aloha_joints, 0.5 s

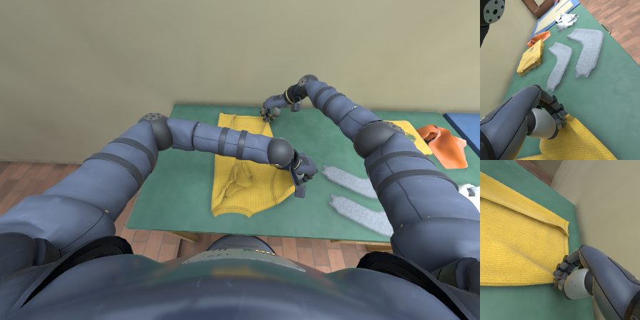R joints 70 18 -74 41 106 -60 -63, 682 -101 830, 1 4 -100, 30 95 4, 0, tips 16 44 122, 21 57 125, 4 56 124, -12 53 122, -27 54 109. L joints 71 4 -96 102 49 -53 35, 368 -191 849, 1 -3 -100, -31 95 -3, 0, tips 16 -44 122, 21 -57 126, 4 -55 125, -13 -51 122, -28 -52 110. Torso joints 672. Base. Head 3 58. Camera 119 3 1369, 53 3 -85, 5 -100 0
[1.233, 0.070, -1.668, 1.780, 0.855, -0.933, 0.604, 0.00, 0.016, -0.044, 0.122, 0.021, -0.057, 0.126, 0.004, -0.055, 0.125, -0.013, -0.051, 0.122, -0.028, -0.052, 0.110, 1.228, 0.318, -1.298, 0.721, 1.847, -1.043, -1.096, 0.00, 0.016, 0.044, 0.122, 0.021, 0.057, 0.125, 0.004, 0.056, 0.124, -0.012, 0.053, 0.122, -0.027, 0.054, 0.109, 0.672, 0.000, 0.000, 0.000, 0.052, 1.014]

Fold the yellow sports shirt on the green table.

[1.304, 0.184, -1.627, 1.927, 0.930, -0.975, 0.605, 0.00, 0.017, -0.059, 0.115, 0.020, -0.044, 0.121, 0.004, -0.050, 0.123, -0.013, -0.051, 0.122, -0.027, -0.053, 0.110, 1.252, 0.309, -1.303, 0.752, 1.831, -1.048, -1.041, 0.00, 0.018, 0.057, 0.117, 0.020, 0.046, 0.121, 0.004, 0.051, 0.122, -0.012, 0.052, 0.122, -0.027, 0.054, 0.109, 0.673, 0.000, 0.000, 0.000, 0.049, 1.014]
